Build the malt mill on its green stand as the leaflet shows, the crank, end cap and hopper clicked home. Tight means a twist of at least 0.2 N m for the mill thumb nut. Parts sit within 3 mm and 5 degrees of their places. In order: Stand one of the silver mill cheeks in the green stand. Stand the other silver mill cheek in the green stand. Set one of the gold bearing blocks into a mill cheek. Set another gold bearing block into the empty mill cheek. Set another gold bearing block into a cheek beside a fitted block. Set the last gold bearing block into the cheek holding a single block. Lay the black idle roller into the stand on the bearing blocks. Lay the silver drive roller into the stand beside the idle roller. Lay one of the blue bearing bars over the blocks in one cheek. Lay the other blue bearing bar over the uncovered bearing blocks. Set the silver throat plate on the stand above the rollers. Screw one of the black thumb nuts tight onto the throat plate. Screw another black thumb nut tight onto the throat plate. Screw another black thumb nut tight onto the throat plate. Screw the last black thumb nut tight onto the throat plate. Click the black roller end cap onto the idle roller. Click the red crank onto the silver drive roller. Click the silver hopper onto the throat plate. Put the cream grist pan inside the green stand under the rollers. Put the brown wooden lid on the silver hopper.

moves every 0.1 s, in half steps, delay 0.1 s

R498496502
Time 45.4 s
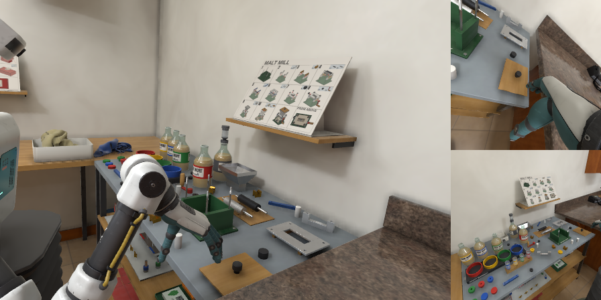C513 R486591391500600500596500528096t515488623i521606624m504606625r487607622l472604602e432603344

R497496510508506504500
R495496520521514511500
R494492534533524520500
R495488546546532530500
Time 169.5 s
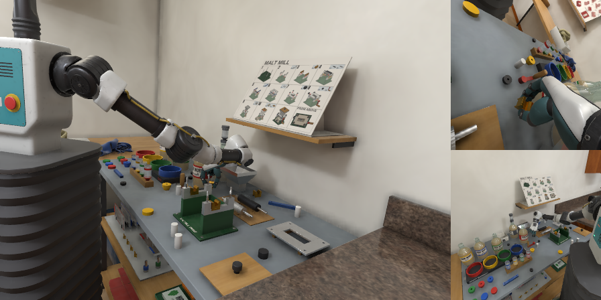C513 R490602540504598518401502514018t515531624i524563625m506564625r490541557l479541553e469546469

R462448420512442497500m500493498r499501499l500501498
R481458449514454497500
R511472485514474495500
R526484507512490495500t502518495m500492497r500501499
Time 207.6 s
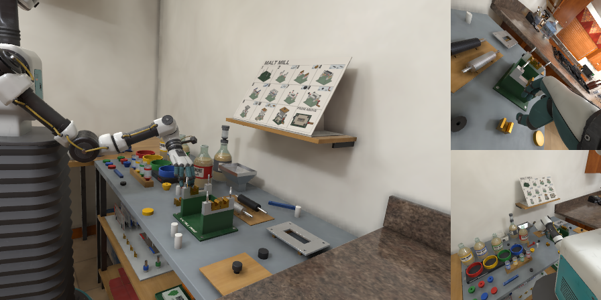C513 R468593507505599484559484421036t515521625i524572625m506573625r490540566l479539559e379559495

R475536519520504505500
R469544524524504507500
R473534521522504507500
R481518513
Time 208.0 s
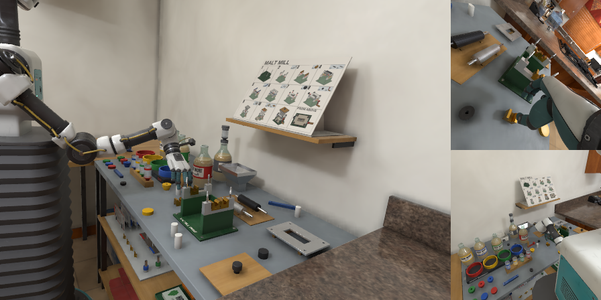C513 R464599510502600494557494418036t515521625i524572625m506573625r490540566l479539559e377561493

hold
R496498502
hold
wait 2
R498514502
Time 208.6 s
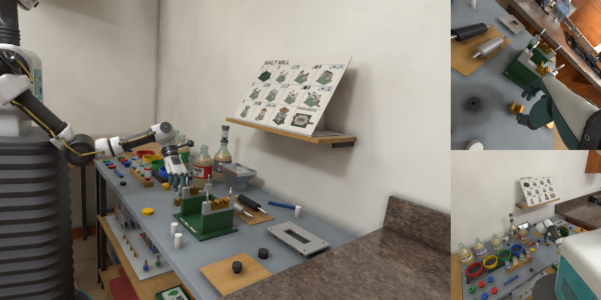C513 R462601512500600500557500418036t515521625i524572625m506573625r490540566l479539559e376562492

R496530502502500500500
R496538502
R498536502
R498532502
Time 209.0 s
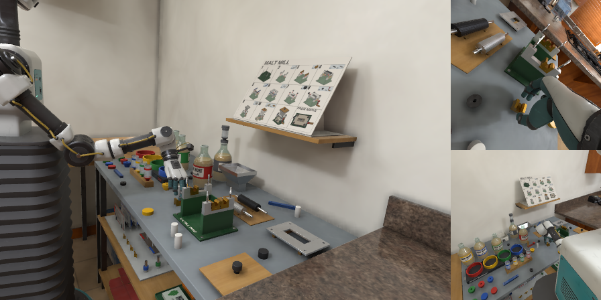C513 R462607512500600501557501418036t515521625i524572625m506573625r490540566l479539559e376563491

R498528500t500505500i500495500m500495500
R496516500
Rt500505500i500495500m500495500
R498498502t500505500i500494500m500495500
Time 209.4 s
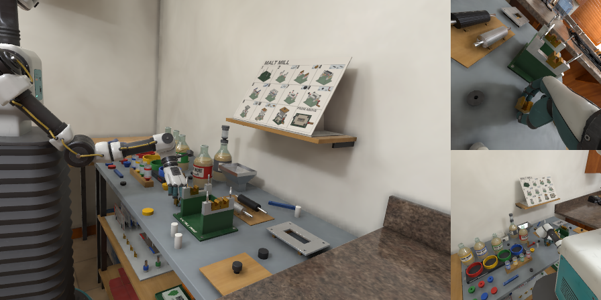C513 R462613512500600501557500418029t515525625i524569626m506569625r490540566l479539559e376563491

Rt500505500i500495500m500495500
Rt500505500i500494500m500495500
Rt500500499i500499500m500499500
Rt500507498i499496499m500497499
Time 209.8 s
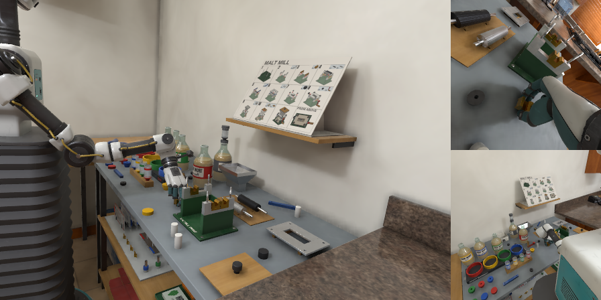C513 R462613512500600501557500418021t515529625i524564626m506564626r490540566l479539559e376563491

Rt501514496i499494498m500494497r500500497l500500498
Rt502518494i499492497m499492496
Rt502517495i499492497r500500497l501500497
Rt502517495i499491497m499492497r500500497
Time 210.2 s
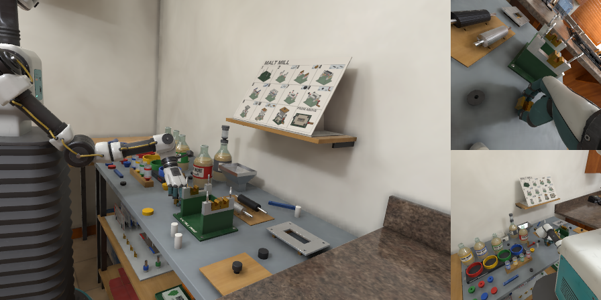C513 R462613512500600501557501418018t515530624i524563625m506563625r490540563l479539557e376563491

Rl501501498
Rr500500497l500500498
R498494502
Rr500501497l500500498
hold
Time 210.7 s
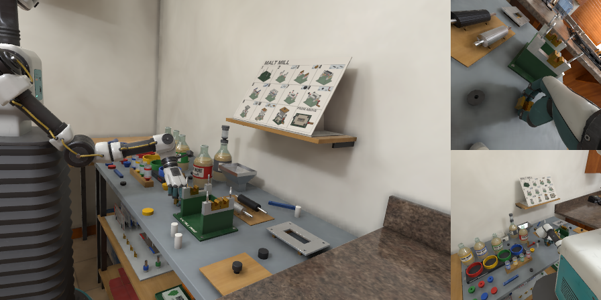C513 R462613512500600501557501418018t515530624i524563625m506563625r490540560l479539554e376563491

hold
R496474500r500501498l500501498
R494452498498498500500
R485436491492490500500
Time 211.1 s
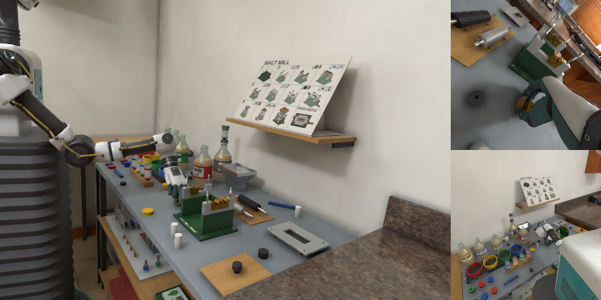C513 R462612512500600501557501418018t515530624i524563625m506563625r490541558l479540553e376563491

R473430481486484501500r499501499l500501499
R460416468480480501500
R454404456478480501500
R453398444478484499500
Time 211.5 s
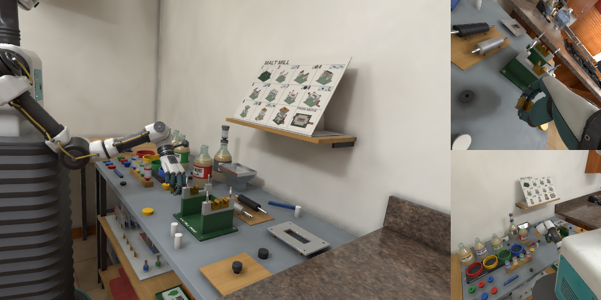C513 R457596507500600491565493425018t515530624i524563625m506563625r490543556l478541551e368567492

R458394434480490495500
R480392427483498489500
R506392428489504485500
R543400436493508478500
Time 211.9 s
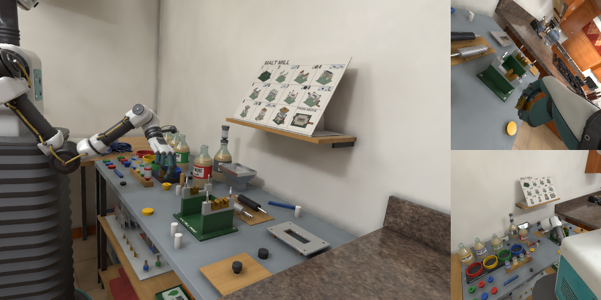C513 R451578496504598481569483430018t515530624i524563625m506563625r490543556l478542551e364570491

R571412448499510476500
R595448473505510484500
R602484496512510493500
R595520517514508503500
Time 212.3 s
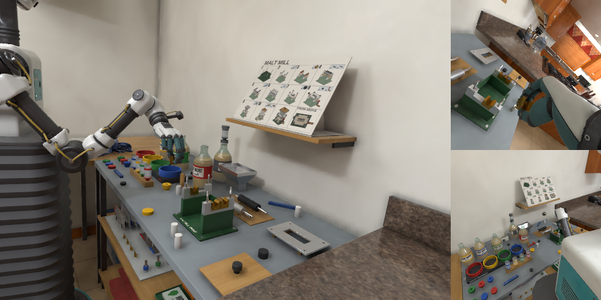C513 R466563485516597480561474425018t515530624i524563625m506563625r490543556l478542551e381562482

R580542528517506509500
R560556533519506513500
R544558534521508515500
R528552529519508513500
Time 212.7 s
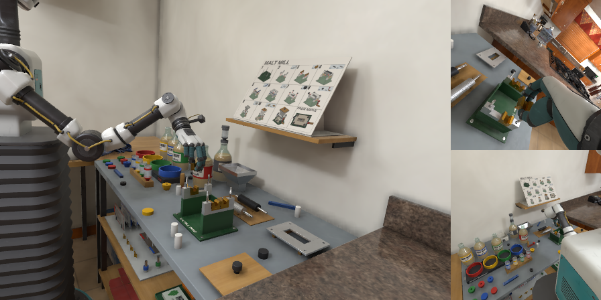C513 R481571490508599490559487420018t515530624i524563625m506563625r490543556l478542551e393551481

R517544523515508511500
R507534516510504507500
R503526512506502504500
R498516506
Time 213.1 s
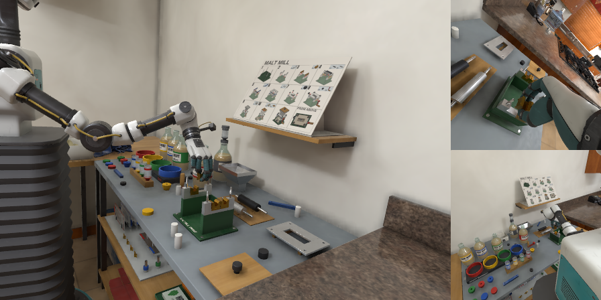C513 R485580494501600498555498417018t515530624i524563625m506563625r490543556l478542551e397546481

hold
R496498502500500500500
hold
hold
hold
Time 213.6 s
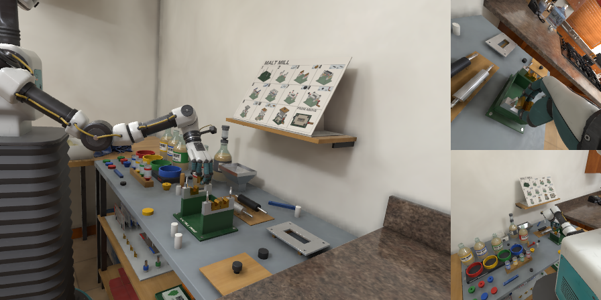C513 R485582494500600499555499417018t515530624i524563625m506563625r490543556l478542551e397545482

R496496502
R494500502502500500500
R494504502
R496506500
R498504500
R496504500
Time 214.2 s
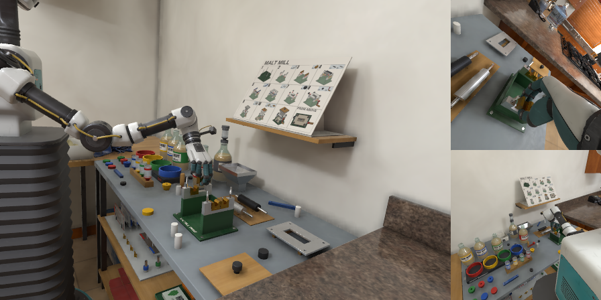C513 R485584495500600500555500417018t515530624i524563625m506563625r490543556l478542551e396546481

R496502500
R494500500
R496498500
R496500500
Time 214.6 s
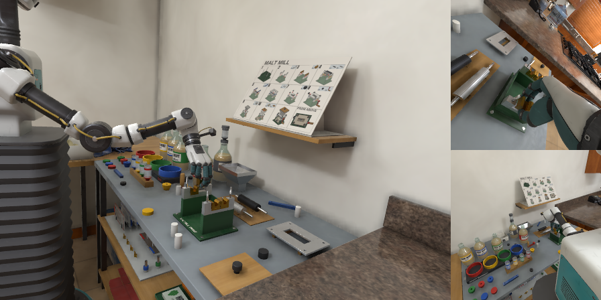C513 R484585495500600500555500417018t515530624i524563625m506563625r490543556l478542551e396547481

R498502500
R496504500
R498504502
R498506502
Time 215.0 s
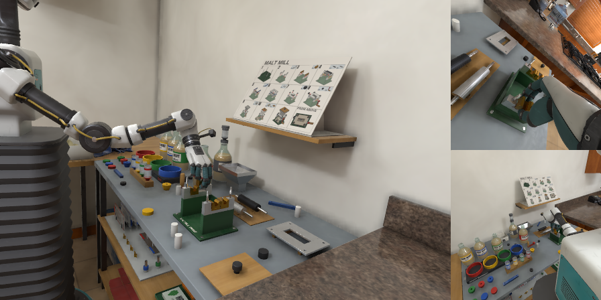C513 R484586494500600500555500417018t515530624i524563625m506563625r490543556l478542551e396547481

R498506502t501517495i498490497m500492497
R498508502
R498508502
R498508502
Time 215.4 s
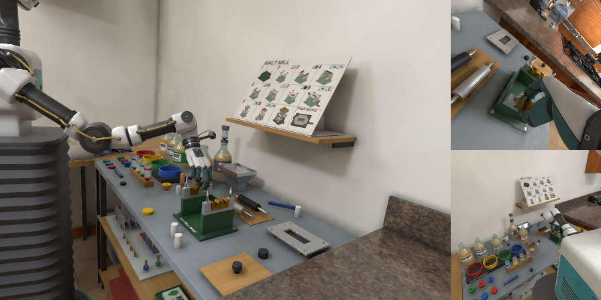C513 R484588494500600500555500417018t515530624i524563625m506563625r490543556l478542551e396547481

R498506502
R496504502
R496502500
R496502500
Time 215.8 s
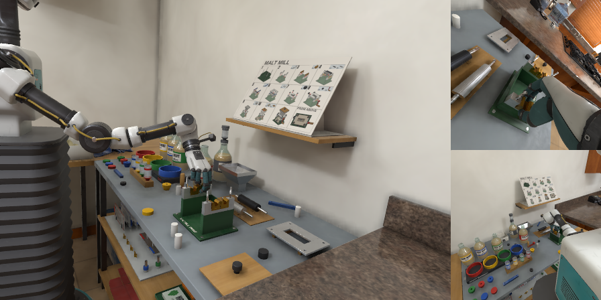C513 R485591495500600500555500417018t515530624i524563625m506563625r490543556l478542551e395547481

R498502500
hold
hold
hold
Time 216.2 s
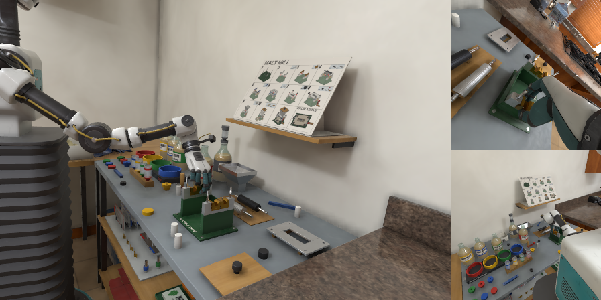C513 R485591495500600500555500417018t515530624i524562625m506563625r490543556l478542551e395547481

R498498502500498500500t501509498i499495499m500496499
Rt499500500i500499500m500499500
Rt500498500i500502500m500502500
R496494500t500496500i500504500m500504500
R496474502t500495500i500507500m500507500r500499502l500499501
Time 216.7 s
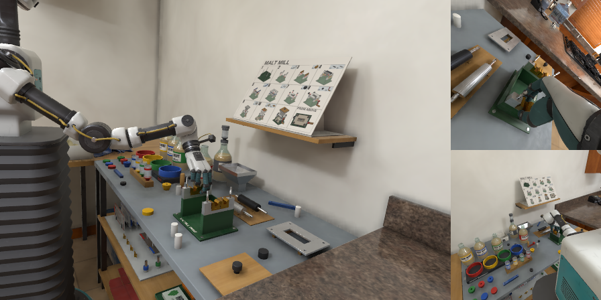C513 R485591495500600500556500417022t514528624i524564625m506565625r490543556l478542551e395547481

R498446500500502500500t501499500i500502500m500502500r500498503
R502424494498506496500t501491500i500511500m500510500r500498506l501498505
R507418478494510492500i500509500r500500504l501499504
R519424445487522479500t500492500r500500503
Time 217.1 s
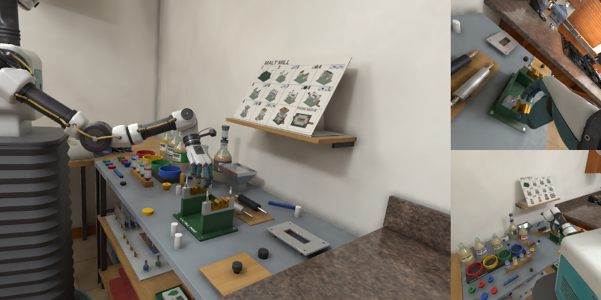C513 R485581494502600499554499416036t515522624i524572626m506572625r490540560l478540554e397545481

R529434414480536465500r500500502l500500502
R534440392476544455500r500500502
R532442388473544451500r500500502l500500502
R526438390471540448500r500500502
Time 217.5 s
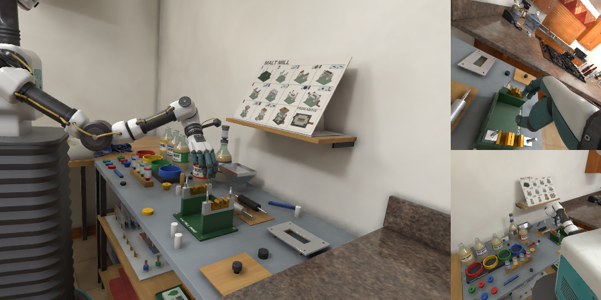C513 R492569476523596483530477407046t515516624i524577626m506577625r490541563l478539557e398545477

R518434393469538446500r500500502l501500502
R510426395469534444500
R507420399467530444500
R501414404465526442500r500499501l500500501
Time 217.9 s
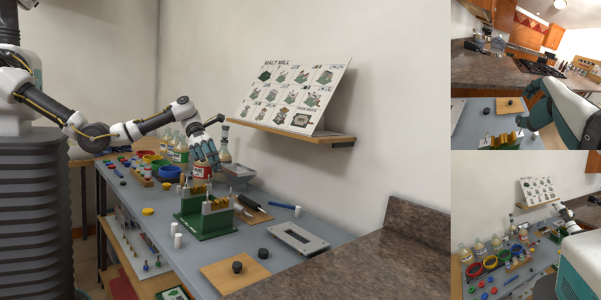C513 R497555453548577457494454411047t515516624i524577626m506577625r490541565l479539559e397547473

R495408412463522440500
R488402421461518440500
R482396429459514440500
R477392439457510440500
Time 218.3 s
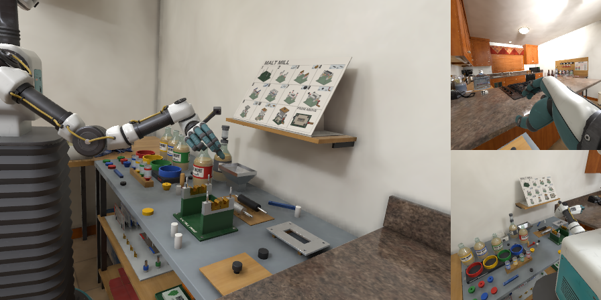C513 R497539437562545436465443426047t515516624i524577626m506577625r490540566l478539559e397548469

R473388449455506440500
R468388464451500443500
R465388476449494445500
R461392490447490449500
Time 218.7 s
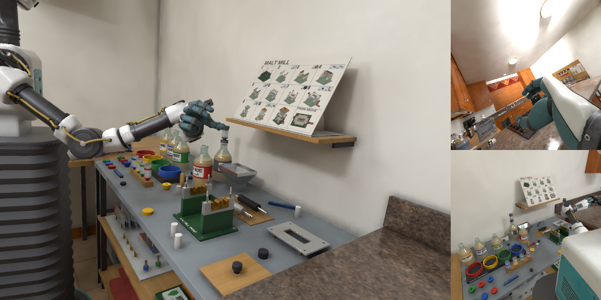C513 R492513425568491427437443447047t515516624i524577626m506577625r490540566l478539559e396549463

R460392502445486453500
R459400516442482457500
R459406528440478461500
R460416542438474467500
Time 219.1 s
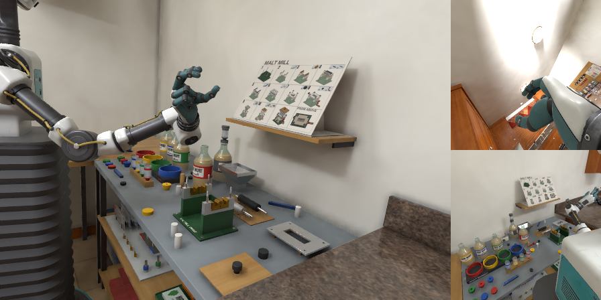C513 R486494426566451443426447459047t515516624i524577626m506577625r490540566l478539559e395550459

R463424552436470473500
R465438564433468480500
R470450570433468488500
R474470578434466496500
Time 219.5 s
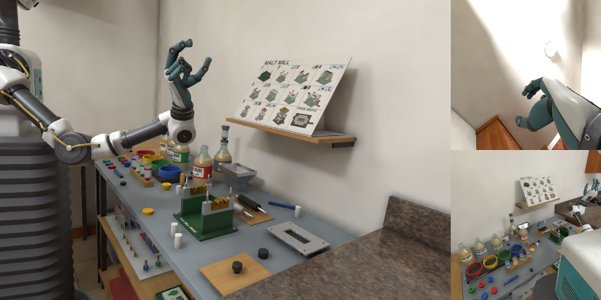C513 R479478437562423483423445468047t515516624i524577626m506577625r490540566l478539559e393551453

R478486579436466503500
R484510577440470509500
R490528567449476513500
R492542544464484510500
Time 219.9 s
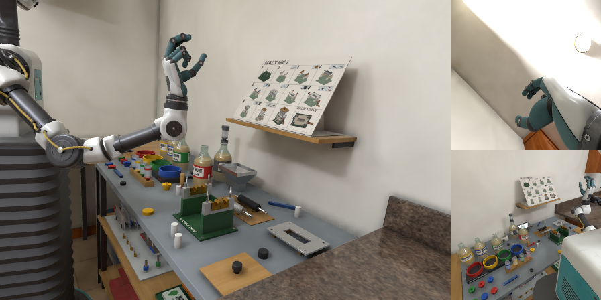C513 R475475454561427530430432478047t515516624i524577626m506577625r490540566l478539560e391553447

R493544522480492507500
R494530508
hold
hold
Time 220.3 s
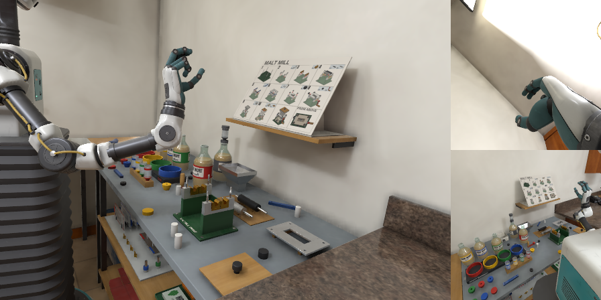C513 R475484460563437545436425485047t515516624i524577626m506577625r490540566l478539559e388555445

hold
hold
hold
B500498503
B502494513
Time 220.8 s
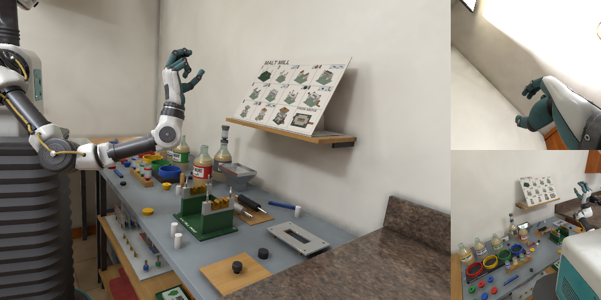C513 R475484461562437546435425485047t515516624i524577626m506577625r490540566l478539559e388555445

B504488527
B506481541
B509475553
B511471563
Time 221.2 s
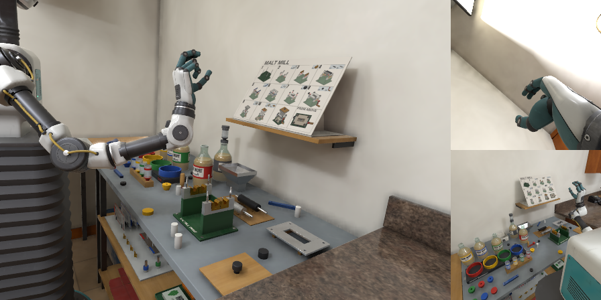C513 R482484471558436551437425479047t515516624i524577626m506577625r490540566l478539559e395555446

B512469569
B512467574
B512466575
B512467572
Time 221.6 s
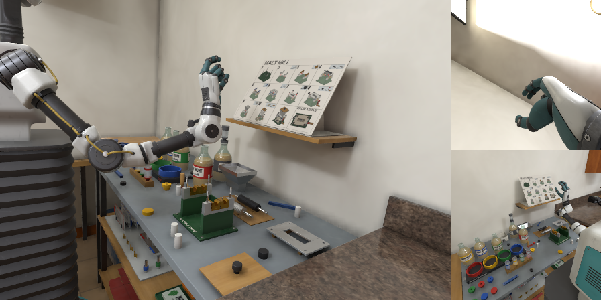C513 R496484496546436562443425466047t515516624i524577626m506577625r490540566l478539560e415555454

B511470566
B510474557
B508478548
B505484536
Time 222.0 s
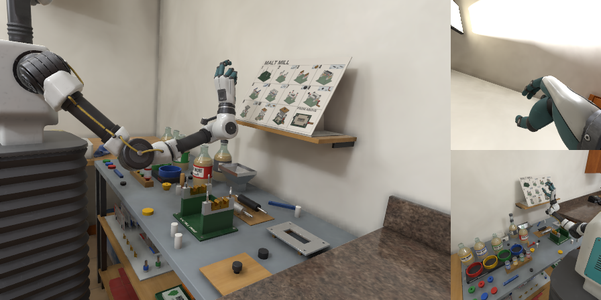C513 R504484520534436570450425456047t515516624i524577626m506577625r490540566l478539560e432555465

B503490522
hold
hold
hold
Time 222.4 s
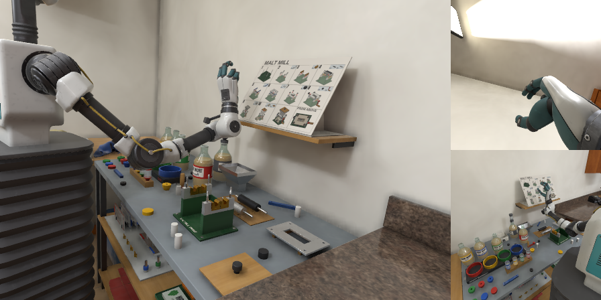C513 R504484528530436571453425453047t515516624i524577626m506577625r490540566l478539559e438555469

hold
hold
hold
hold
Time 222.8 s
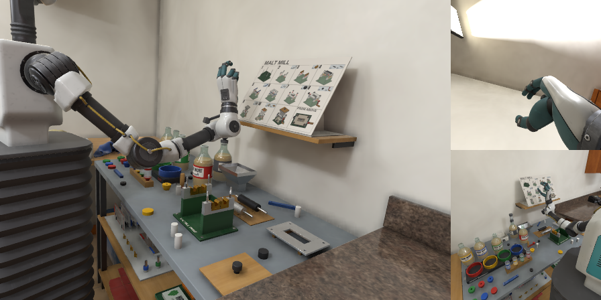C513 R504484528530437571453425453047t515516624i524577626m506577625r490540566l478539559e438555469

hold
hold
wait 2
R484506509486492497500
R469516522472484496500
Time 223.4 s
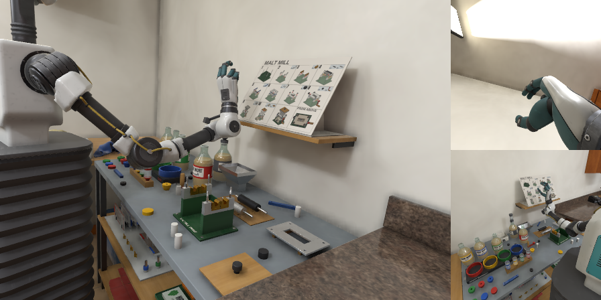C513 R504484528529437572453425453047t515516624i524577626m506577625r490540566l478539559e438555468

R458532534456476496500
R452546543444472499500
R454560547434470504500
R459572548430474508500
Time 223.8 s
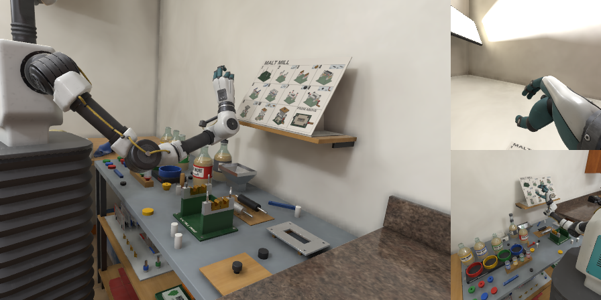C513 R496493536515462591458414472047t515516624i524577626m506577625r490540566l478539560e438556461

R468584546429480512500
R478592541429486516500
R492598536429492520500
R504604532429500524500
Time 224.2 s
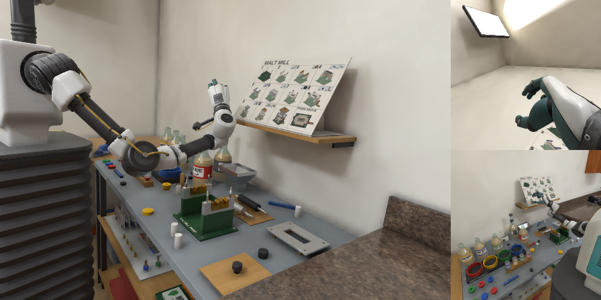C513 R491509544505503600466406505047t515516624i524577626m506577625r490540566l478539560e438556456

R515608523431508528500
R527614515432514530500
R536616506434522530500
R546614499438528529500
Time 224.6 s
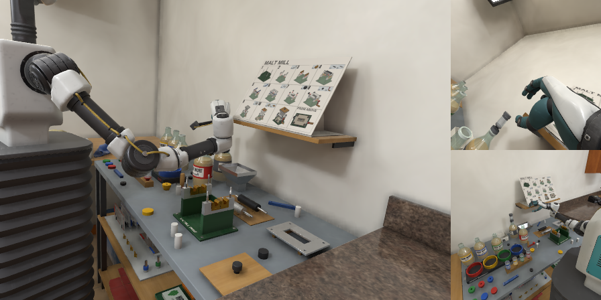C513 R494533549503548587484414548047t515516624i524577626m506577625r490540566l478539560e440555453

R553612489443532527500
R559608481447536527500
R563606473449542527500
R566602464451546525500
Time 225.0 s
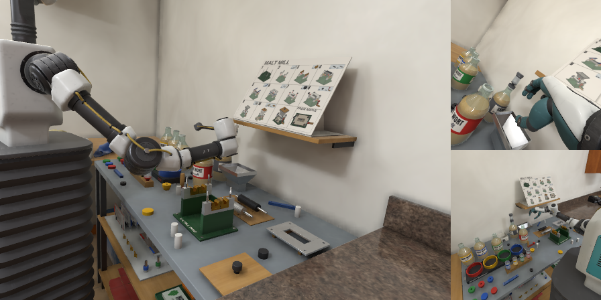C513 R504557546505579561513439578047t515516624i524577626m506577625r490540566l478539560e442552452

R568598456455548522500
R567594448459550520500
R567590442461552518500
R565586436461554516500
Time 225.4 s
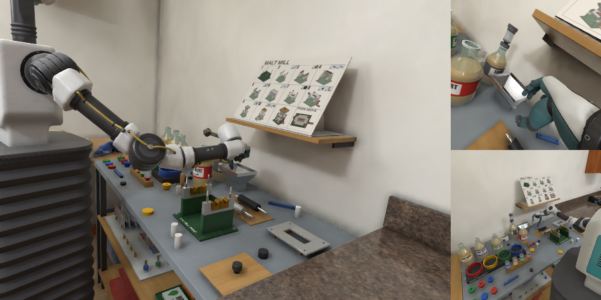C513 R520581535505595529551472581047t515516624i524577626m506577625r490540566l478539560e445549455

R555574437465550514500
R545564439469546512500
R531546452476536507500
R520532465482526503500
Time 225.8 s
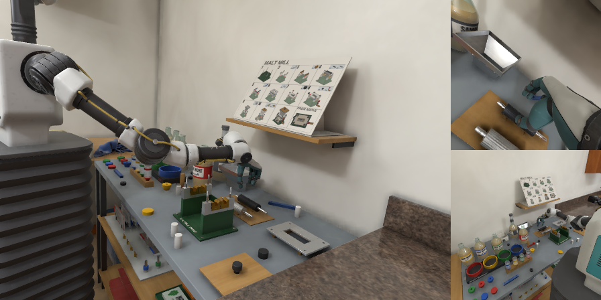C513 R531596522500600506577496563047t515516624i524577626m506577625r490540566l478539560e447545459

R509514481
R502502492496504500500
hold
hold
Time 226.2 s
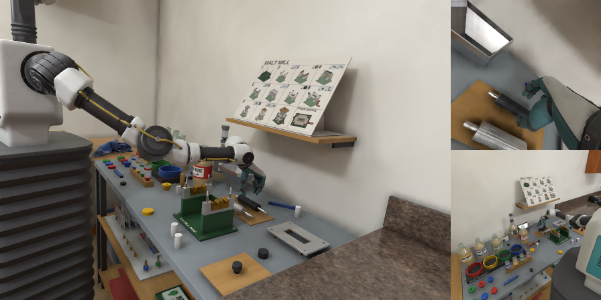C513 R533599518499600500582500557047t515516624i524577626m506577625r490540566l478539560e448544460

hold
R496512500500500498500
R494530500
R494540500
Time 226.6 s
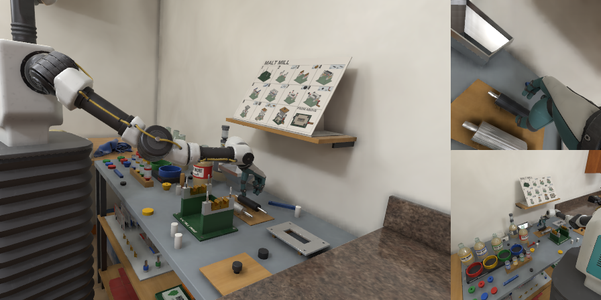C513 R533602518500600500582500557047t515516624i524577626m506577625r490540566l478539560e447545461

R496534500
R496530500
R496526500t500505500i500495500m500495500
R496516500
